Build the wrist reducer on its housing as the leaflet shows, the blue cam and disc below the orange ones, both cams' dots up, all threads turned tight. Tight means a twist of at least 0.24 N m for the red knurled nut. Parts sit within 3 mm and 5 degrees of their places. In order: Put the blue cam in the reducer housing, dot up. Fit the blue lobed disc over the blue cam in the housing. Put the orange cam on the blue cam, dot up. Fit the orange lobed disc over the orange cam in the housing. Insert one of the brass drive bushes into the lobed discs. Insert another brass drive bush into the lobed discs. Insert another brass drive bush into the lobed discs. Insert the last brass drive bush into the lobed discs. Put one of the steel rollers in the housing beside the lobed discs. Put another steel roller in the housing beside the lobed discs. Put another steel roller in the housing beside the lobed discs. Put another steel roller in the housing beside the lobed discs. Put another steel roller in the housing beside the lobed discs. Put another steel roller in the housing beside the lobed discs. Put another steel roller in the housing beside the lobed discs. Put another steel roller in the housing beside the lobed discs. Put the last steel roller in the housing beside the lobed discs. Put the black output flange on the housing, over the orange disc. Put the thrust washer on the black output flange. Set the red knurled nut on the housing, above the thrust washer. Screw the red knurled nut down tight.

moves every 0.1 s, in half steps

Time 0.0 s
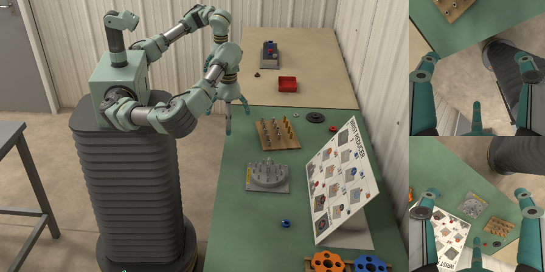C535 R516687543500600500504500600142t500418647i571541647m429541647e476650490 L514696645500600500496500400142t500582647i571459647m429459647e492653709

R497498501 L497498501
R497492501 L497492501
R497478501e503482503 L497478501e503482499
R497462501e503464503 L497462501e503466499
R496452501e504454501 L496452499e503454497
R496460501e504462501 L496460499e503462499
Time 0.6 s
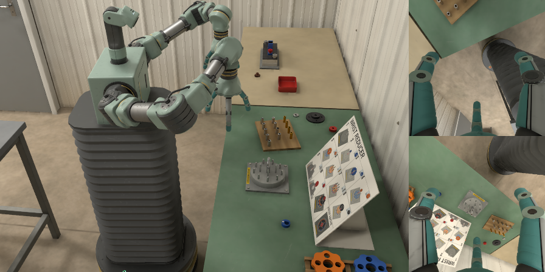C535 R516683543500600500504500600142t500418647i571541647m429541647e476645490 L514691645500600500496500400142t500582647i571459647m429459647e492648709

hold
hold
hold
hold
L497496501
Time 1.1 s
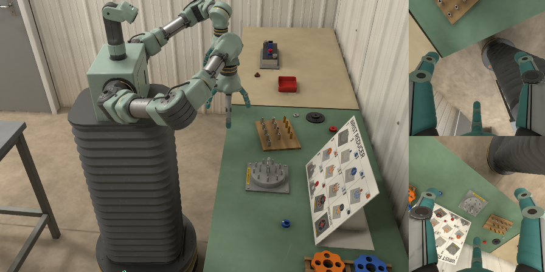C535 R516680543500600500504500600142t500418647i571541647m429541647e476643490 L514688645500600500496500400142t500582647i571459647m429459647e492645709

hold
B500499501
B499495505
B499487514
B498478524
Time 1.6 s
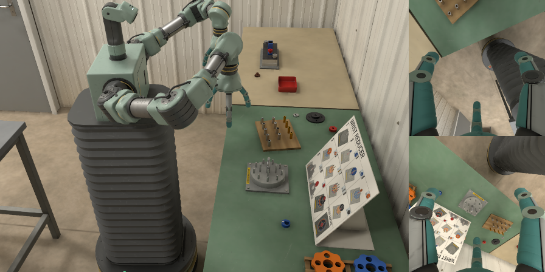C535 R516679543500600500503500600142t500418647i571541647m429541647e477643489 L514688645500600500497500400142t500582647i571459647m429459647e490645708

B497469534
B496460542
B496452551
B497446558
B497441564
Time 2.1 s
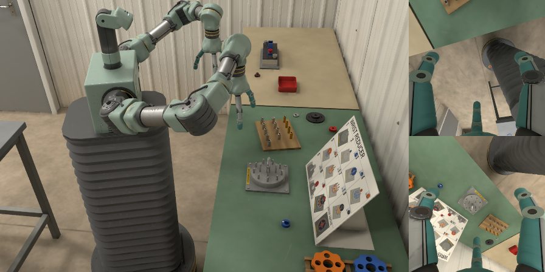C535 R523679539500600500487500599142t500418647i571541647m429541647e493643480 L504688640500600500513500401142t500582647i571459647m429459647e471645699

B496436568
B496433572
B496431574
B497430575
B496431574
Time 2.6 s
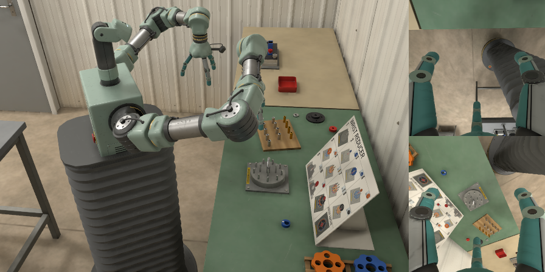C535 R535679537500600500462500593142t500418647i571541647m429541647e521643472 L492688629500600500538500407142t500582647i571459647m429459647e445645678

B496433572
B496436568
B497441564
B497447557
B497454550
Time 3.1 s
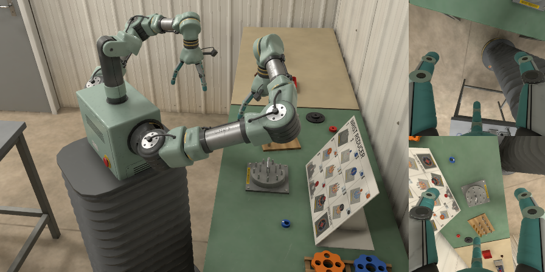C535 R547680536500600500442500581142t500418647i571541647m429541647e547643471 L484688616500600500558500419142t500582647i571459647m429459647e426645654

R494496504 B497461542
B497469533
B498478523
B499488513
hold
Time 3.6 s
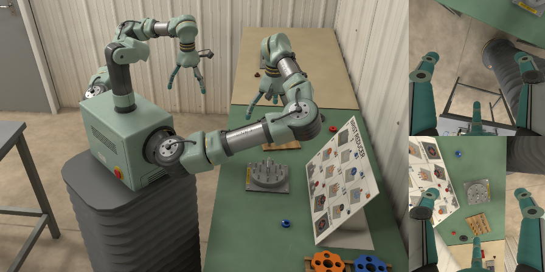C535 R552679537500600500434500575142t500418647i571541647m429541647e560642472 L481688610500600500566500425142t500582647i571459647m429459647e419645642

hold
hold
hold
hold
hold
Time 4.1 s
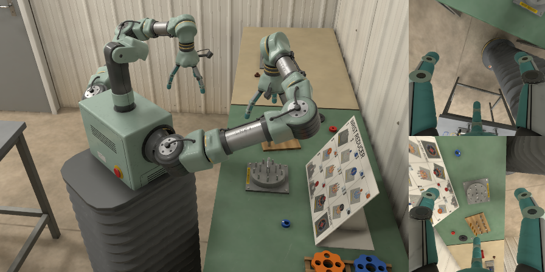C535 R552679538500600500433500575142t500418647i571541647m429541647e560643472 L480688611500600500567500425142t500582647i571459647m429459647e419645641

hold
hold
hold
R499516489500494500500t500503500i497498500m503499500 L478498503500496500500
R504540476500490500500t500512500i490494500m510494500 L459498504500490500500
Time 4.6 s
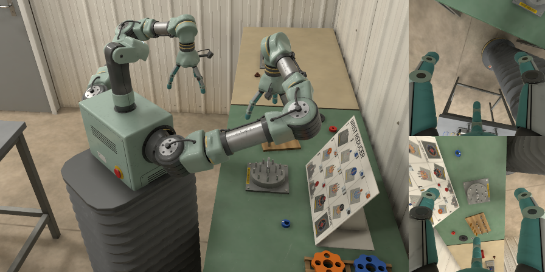C535 R552680538500600500433500574142t500419647i570540647m430540647e560643471 L480688611500600500567500426142t500582647i571459647m429459647e419645641

R510572457500482500500i490494500m510494500 L432498508500482500500
R511592445500476500500t500510499i491495499m509495499 L415498509500478500500
R516606438500472500500t500506500i491495500m509495500 L404498511500476500500
R516612436500470500500t500505500i490494500m510494500 L403498513500476500500
R517614434500470500500t500505500i490494500m510494500 L419498512500480500500
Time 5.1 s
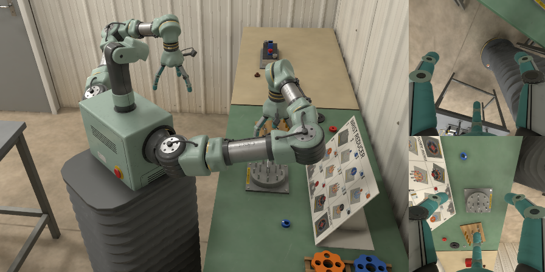C535 R555700527500600500421500562111t500434647i554531647m446531647e562656459 L463688613500600500577500437142t500582647i571459647m429459647e403648644

R517616434500470500500t500507500i490494500m510494500 L438498510500484500500
R517614434500468500500t500508500i490494500m510494500 L465498505
R519616435500468500500t500508500i490494500m510494500
R519614435501470498500t500508500i490494500m510494500
R517616434501470498500t500509500i489494500m510494500 L499498497
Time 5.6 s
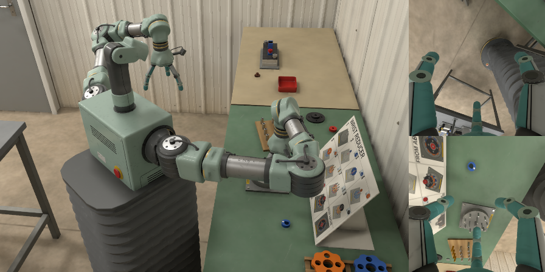C535 R559725513500600500409500542080t500446647i539522647m461522647e559669443 L455688615500600500582500442142t500582647i571459647m429459647e394649644

R517614434501470498500t500509500i489494500m511494500
R515614433500470500500t500511500i490494500m511494500
R516610436500470500500t500512500i495497500m505497500
R515606440500472500500t500512500i496498500m504498500
R512588449501476498500t500509500i499499500m501499500
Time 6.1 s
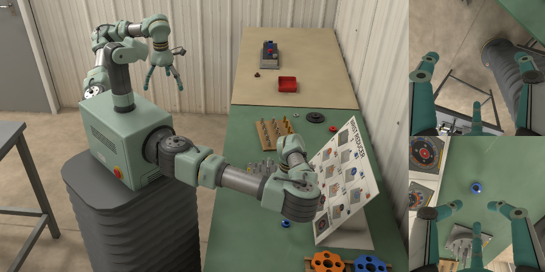C535 R563750499499600500402500520050t500463647i527515647m473516647e554678431 L455688615500600500582500442142t500582647i571459647m429459647e395649644

R508566461501482498500t500508498i487493496m513492496
R505536477t500503500i499500500m501499500
R501514490t500508498i491495497m509495497
Rt500501500i505503501m495503501
Rt500500501
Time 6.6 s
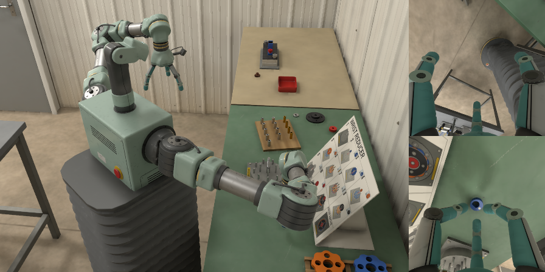C535 R565759494500600500401500512032t500473645i519511645m481511645e552680427 L455688615500600500582500442142t500582647i571459647m429459647e395649644

hold
hold
hold
R496496499 L494496498
R496494499
hold
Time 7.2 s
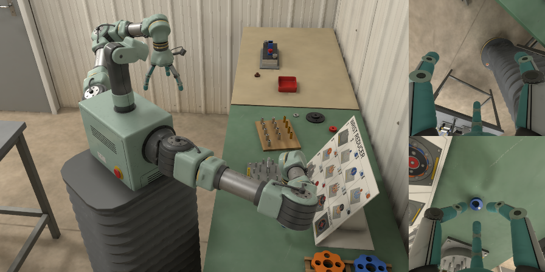C535 R564759494500600500401500512041t500471647i525514646m475514646e552680427 L455688615500600500582500442142t500582647i571459647m429459647e394649644

hold
hold
R498512499
R500526500500502500500
R500538500
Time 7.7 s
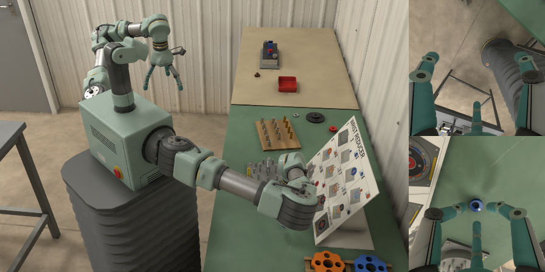C535 R565762494500600500401500513042t500471647i525514646m475514646e552681428 L455688615500600500582500442142t500582647i571459647m429459647e394649644

R500538500e508510515
R498532499e506508513
R498524499t500505500i497498501m503499501e506504513
R498512499500500500500t500506500m503498501
Rt500506500i496498500m504498500
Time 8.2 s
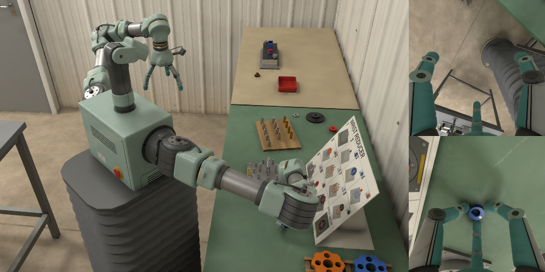C535 R565768494500600500401500513035t500476647i522513647m477513647e553682430 L455688615500600500582500442142t500582647i571459647m429459647e394649644

R498498499500498500500t500506500i495497500m505497500
Rt500506500i495497500m505497500
R496496499500498500500t500506500i495497500m505497500
R496498499500498500500t500503498i496498498m504498498
Rt500507496i491495495m509495495
